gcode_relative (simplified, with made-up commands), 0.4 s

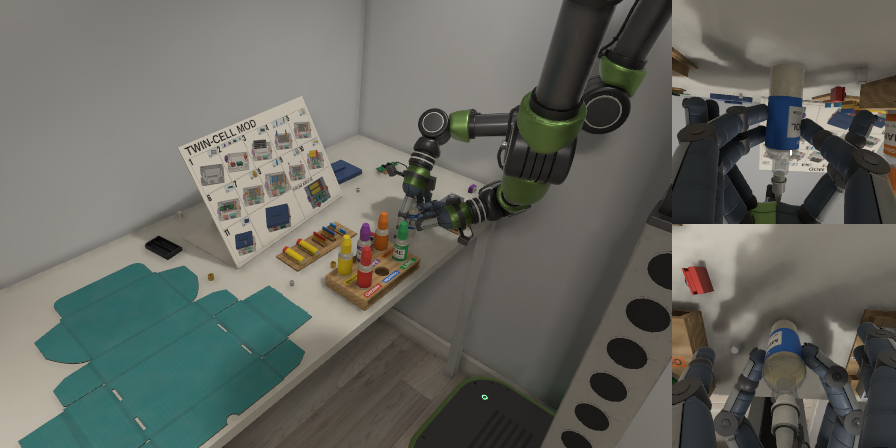R 418 9 869, 0 0 -100, 17 -99 0, 126, tips 0 -76 146, 12 74 147, -12 74 147. L 413 8 877, 89 15 -42, -17 99 1, 25, tips 0 21 145, 12 -21 146, -12 -21 147. Base. Camera -121 891 1545, 55 -61 -57, -73 -69 3

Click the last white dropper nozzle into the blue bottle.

T1 G91 G1 X-1.1 Y-1.2 Z-12.4
T2 G91 G1 X0.0 Y0.0 Z0.0 A0.0 B0.0 C0.0 S10.0
